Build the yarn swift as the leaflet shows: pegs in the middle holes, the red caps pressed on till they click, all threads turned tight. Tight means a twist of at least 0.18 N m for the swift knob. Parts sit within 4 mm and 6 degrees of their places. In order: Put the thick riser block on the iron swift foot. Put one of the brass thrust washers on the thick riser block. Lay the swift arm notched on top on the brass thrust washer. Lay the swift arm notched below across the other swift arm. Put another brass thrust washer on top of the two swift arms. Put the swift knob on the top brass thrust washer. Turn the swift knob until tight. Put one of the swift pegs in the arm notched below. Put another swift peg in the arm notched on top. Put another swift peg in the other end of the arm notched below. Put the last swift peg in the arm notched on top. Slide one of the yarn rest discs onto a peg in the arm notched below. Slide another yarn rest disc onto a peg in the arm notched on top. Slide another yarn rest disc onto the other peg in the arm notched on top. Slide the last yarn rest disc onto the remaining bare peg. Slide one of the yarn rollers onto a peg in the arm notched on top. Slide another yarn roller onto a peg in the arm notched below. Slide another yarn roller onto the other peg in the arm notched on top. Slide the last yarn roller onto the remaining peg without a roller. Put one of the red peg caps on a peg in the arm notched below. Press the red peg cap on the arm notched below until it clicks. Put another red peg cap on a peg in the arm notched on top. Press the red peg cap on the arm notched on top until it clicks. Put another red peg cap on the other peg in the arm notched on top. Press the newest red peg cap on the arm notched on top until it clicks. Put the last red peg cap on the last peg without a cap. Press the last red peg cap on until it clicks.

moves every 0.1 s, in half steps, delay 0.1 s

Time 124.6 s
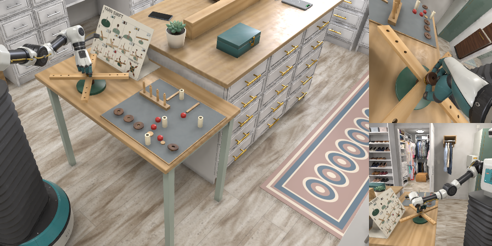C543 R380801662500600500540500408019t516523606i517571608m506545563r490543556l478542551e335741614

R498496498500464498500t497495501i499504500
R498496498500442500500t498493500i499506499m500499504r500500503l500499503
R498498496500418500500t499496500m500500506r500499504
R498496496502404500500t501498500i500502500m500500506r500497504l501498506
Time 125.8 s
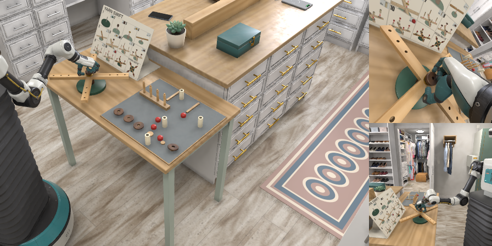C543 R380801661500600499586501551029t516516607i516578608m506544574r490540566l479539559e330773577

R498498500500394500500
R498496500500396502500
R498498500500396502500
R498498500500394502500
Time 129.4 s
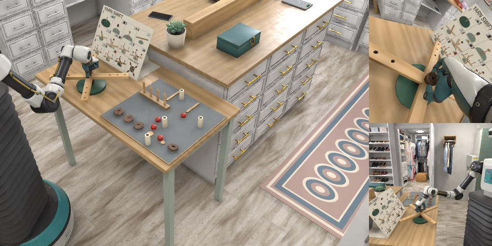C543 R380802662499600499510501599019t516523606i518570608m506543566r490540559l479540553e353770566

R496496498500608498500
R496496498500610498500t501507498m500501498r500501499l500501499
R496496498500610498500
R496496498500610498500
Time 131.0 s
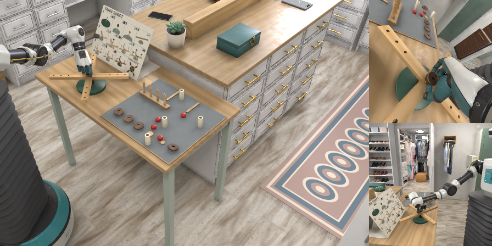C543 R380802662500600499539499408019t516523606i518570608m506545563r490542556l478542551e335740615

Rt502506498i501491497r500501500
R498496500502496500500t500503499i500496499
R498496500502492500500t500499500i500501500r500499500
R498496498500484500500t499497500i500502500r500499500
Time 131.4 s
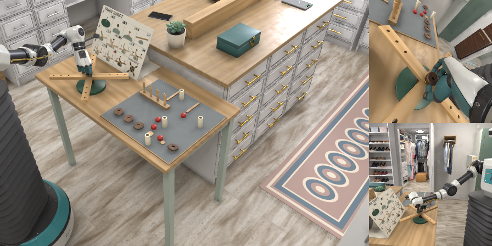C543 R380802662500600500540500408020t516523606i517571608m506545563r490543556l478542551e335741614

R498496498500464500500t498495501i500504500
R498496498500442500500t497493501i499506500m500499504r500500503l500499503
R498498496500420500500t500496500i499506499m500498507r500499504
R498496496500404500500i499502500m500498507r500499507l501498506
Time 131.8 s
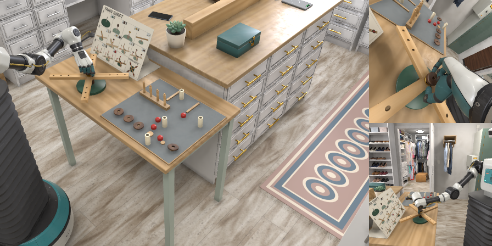C543 R380801662499600500566500425029t514517607i517577608m506544565r490541557l478541552e332750609

R498496496500398498500t502500500m500500506l501499503
R498496498502396498500t501500500i500499500m500500505r500500503
R498498498500396500500r500500502l500500502
R500498498500396500500r500500502
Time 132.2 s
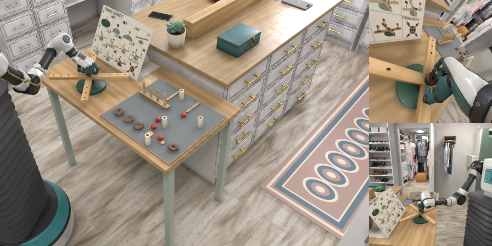C543 R380801662499600500599501488029t516516607i516577608m506543573r490540563l478540556e327765593

R500498498500394498500r500500502
R498498498502396500500r500500502l501500502
R498498498502394500500
R500496500500396500500
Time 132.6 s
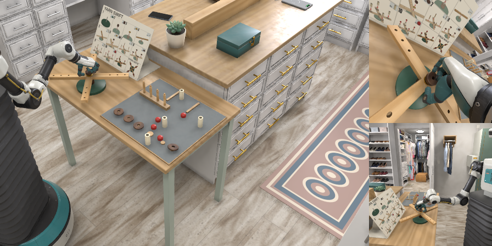C543 R380802662500600500581500559029t516516607i516577608m506543574r490540566l479539559e330773577

R498498500500394500500
R498498500500394502500
R498498500500394502500
R498498500500396502500
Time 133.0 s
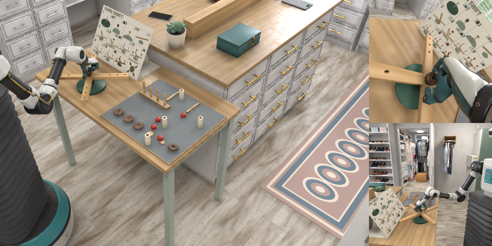C543 R380802662501600499519500598029t516516607i516577608m506543574r490540566l479539559e345773567

R498498500500396504500
R498496500498396504500
R498498500498394502500m500501501
R498498500498394502500
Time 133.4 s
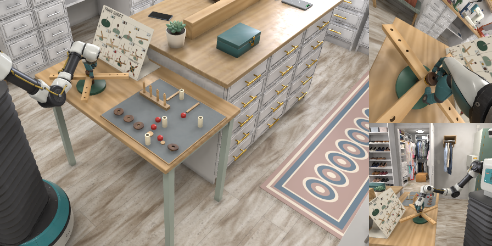C543 R380802662501600500447501585029t516516607i516577608m506543573r490540566l479539559e360765570

R498498498500398502500
R496496500500404502500
R496496498500418500500
R496496498498434500500m499500502
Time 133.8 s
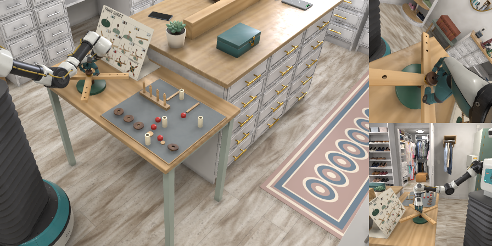C543 R380802662500600501405500531029t516516607i516577608m507544573r490540566l479539559e362753589

R496496496498444500500
R496496496500448500500
R496496496500464498500
hold
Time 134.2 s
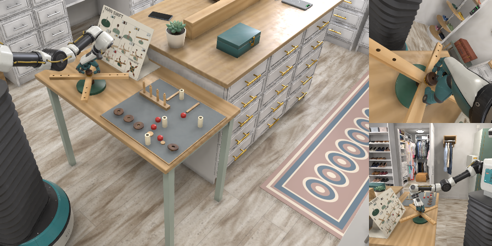C543 R380801662499600500400499492029t516516607i516577608m506543574r490540566l479539559e359740605

hold
R498498496
hold
Rm501500501
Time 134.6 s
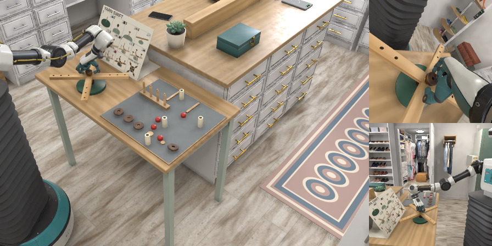C543 R380801662500600500401500489029t516516607i516577608m506543574r490540566l479539559e358737607

Rt501505500i501495500m501500500
R496498498500502500500
R496498498500506500500i500495500
R498498498500510500500t500503499i500495500
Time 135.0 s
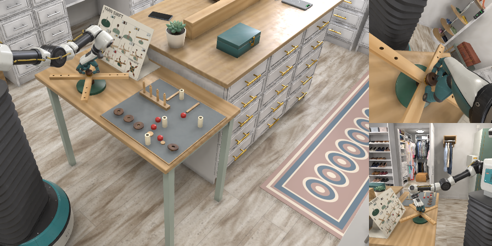C543 R380801662499600500401499490023t517520607i517573608m507543574r490540566l479539559e358737607

R498498498500518498500i500495500
R500498500500534498500t499498500i500499500
R500498498502554498500t500502499i501496498m500500499r500500498l500500499
R500498498502574500500t500506498i501493497m500500497r500500497l500500497
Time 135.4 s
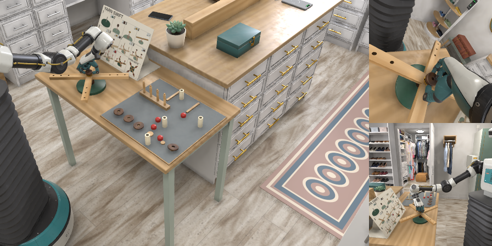C543 R380801662500600500400500507022t516520607i517571608m507543574r490540566l479539559e359743602

R500498496500586500500t501508498i502491497
R500498496500596502500i501492497m500500497r500500497l501500497
R498496498502604500500t501509498i501490497m500500497r500500497l501501498
R498496496502606500500i501490497m500500497l501501498
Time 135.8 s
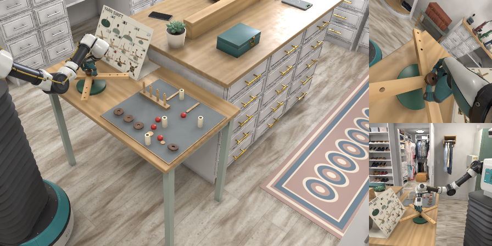C543 R380802662500600499423501564019t516522606i517570607m507544570r490540562l479540556e362757583

R498496496502608500500m500500497r500500497l500500498
R496496498502608500500m500500497l500500498
R496496498502608500500
R496496498502610500500t502508498m500500497r500501497l500501498
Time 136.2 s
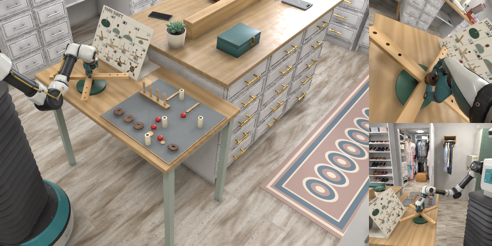C543 R380802662500600499487501599018t516523606i517570607m507544566r490540559l479540553e357767568

R496496498502610500500
R496496498502608498500
R496496498500608498500m500501499r500501499l500501499
R496496498500608498500
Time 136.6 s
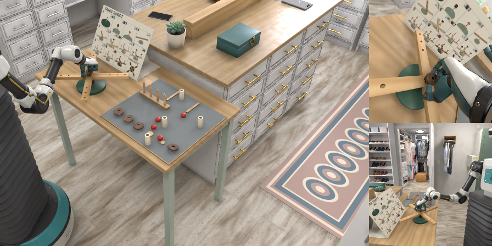C543 R380802662499600500559501581018t516523606i517570608m507544564r490541557l478541552e340774569

R496496500500608498500
R496496500500610498500m500501499r499501499
R496496500500608498500
R496496500500608498500
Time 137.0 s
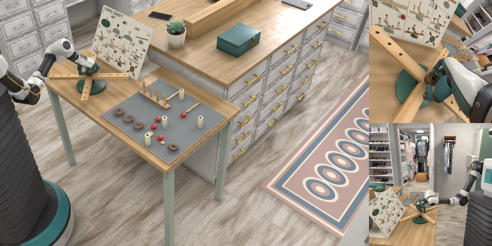C543 R380802662499600500598501517019t516523606i517570608m507545563r490542556l478542551e328771582

R496496500500608498500
R496496502500608500500
R496496502500606500500
R496496502500598500500
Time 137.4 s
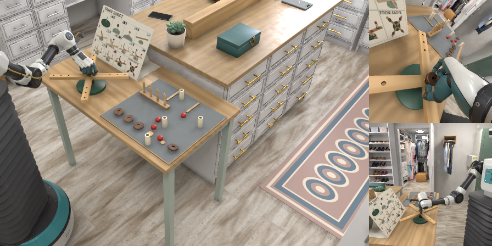C543 R380802662499600500584501445019t516523606i517570608m507545562r490542556l478542551e328760599

R496496502500586500500
R498496502500572500500
R498494500500544500500
R498494500500518500500
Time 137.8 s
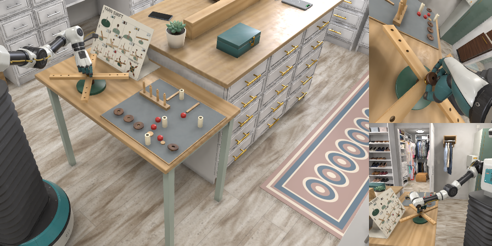C543 R380802662500600499541500409019t516523606i517570608m507545562r490542556l478542551e334743613

hold
hold
Rt501507498r500501500
R498496500502498500500t501503499i501495498
R498496500502496500500t500499500i500500501r500499500
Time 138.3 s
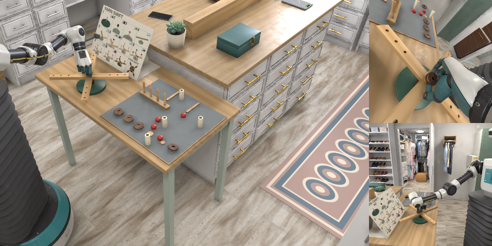C543 R380802662500600499538499408019t516523606i517570608m507545562r490542556l478542551e335740615

R498496500502492498500t500497500i500502500r500499500
R498496500500484500500t499495501i500504500
R498496498500464500500t497493501i499506499m500499503r500499502l500499502
R498496498500442500500t499496500i499506499m500498507r500499504l501498503
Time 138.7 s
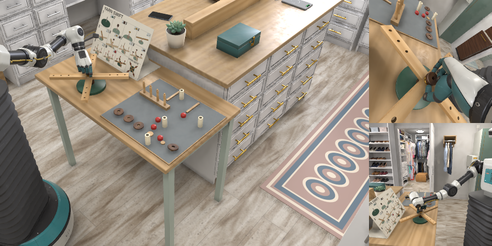C543 R380802662500600500544500410024t516520607i517573608m507545562r490542556l478542551e334743613

R498498496500418500500i499503499m500498507l501498506
R498498496502404500500t502500500m500499507r500499506l500500504
R498498496502398498500t501500500i500499500m500500505l500500503
R498496496500394498500r500500504l500500502
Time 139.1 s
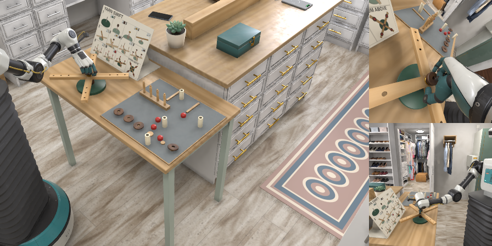C543 R380802662499600500583501445029t515516607i516578607m507543570r490541561l479540556e329758601

R498496498500394498500m500501502r500500502
R500496498500396498500r500500502l500500501
R500498498500396498500l500500501
R500498498500394500500
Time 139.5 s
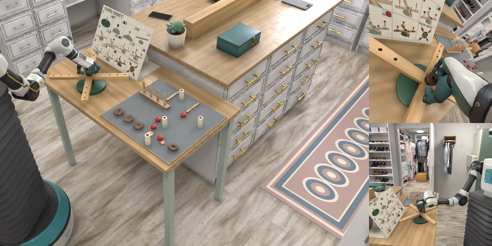C543 R380802662500600500599500516029t516516607i516578607m507544574r490540565l478540558e327770584

R498498500500394500500
R498496500502396502500l501499501
R498496500500394502500
R498498500500396502500
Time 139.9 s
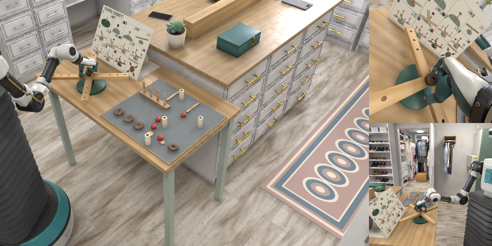C543 R380802662500600499561500579029t516516607i516578607m507544574r490540566l478540559e337774571

R498498500500394502500
R498498500500396502500
R498498500500394502500
R498498500500396502500
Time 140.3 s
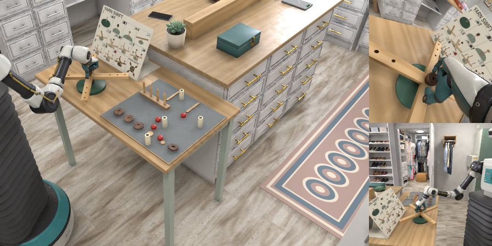C543 R380802662501600499491501600029t516516607i516578607m507544574r490540566l479539560e354769566

R498496500498396502500m499499501
R498498500498396502500
R498496500498398502500
R496498498498404502500
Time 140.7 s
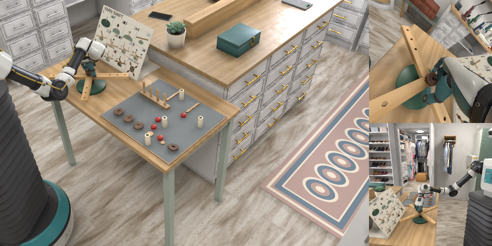C543 R380802662501600500426501567029t516516607i516578607m506543574r490540566l479539560e362759579

R496498498500416502500m500501502
R496496498500434500500
R496496496498446498500
R496498496498450498500
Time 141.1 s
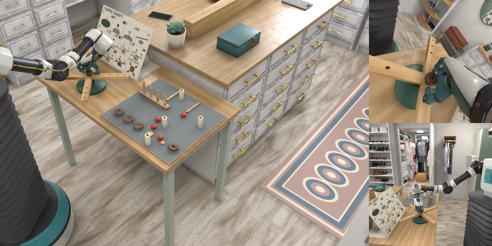C543 R380802663499600501401499515029t516516607i516577607m506543574r490540566l479539560e360747598

R498496496500464498500
R496496496500482500500
hold
hold
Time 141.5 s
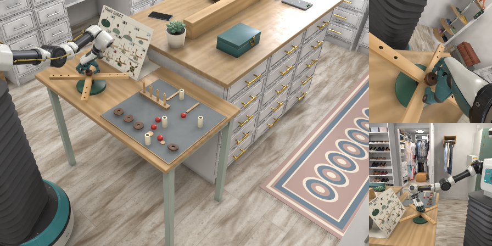C543 R380802662499600500401499489029t516516607i516577607m506543574r490540566l479539560e358736608

R498498496500504498500t500502499i500498500
R498498496500506498500t501505499i501495500m501500500
R498498496500508498500
R498498498500512500500t501504500i501495500
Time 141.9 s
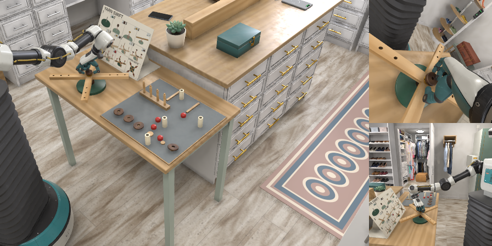C543 R380802662500600500400500490026t516518606i516576607m506544574r490540566l479539560e358737607

R498498498500530500500i500495500
R500498498500548500500t499497500i500495500m499500500
R500498496500568498500t500499500i500499500
R500498496500580500500t500503499i501496498m500500498r500501498l500500498
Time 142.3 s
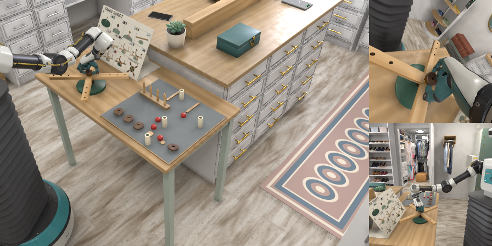C543 R380802662500600500401500510021t517521606i517570608m507544574r490540566l479539560e360745600

R500496496502590500500t500508498i501493497m500500497r500500497
R500496498502600500500t500508498i501492497m500500497l501500497
R500496500502604500500t501508498i501490497m500500497r500500497
R498494500502606500500m500500497r500500497l501501497
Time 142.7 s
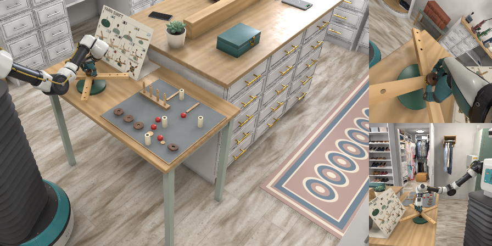C543 R380802662500600499425501566019t516522606i517570607m506544571r490540564l479539558e362759579

R498494498502606500500t501508498m500500497r500500497
R498496498502604500500m500500497r500500497l500500498
R498496498502604500500m500500497r500501497l500500498
R498496498502604498500
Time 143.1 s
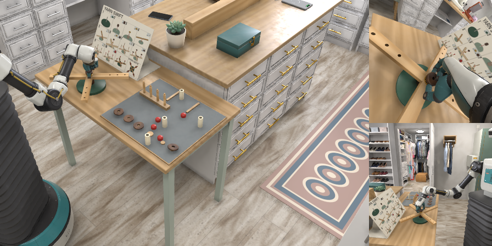C543 R380802662499600499489501599019t517523606i517570607m506544568r490540560l479540554e355769566

R498496498500604498500m500500497r500501498l500501498
R498496498500604498500
R498496498498606498500
R498496498498604498500m500501498r500501499l500501499
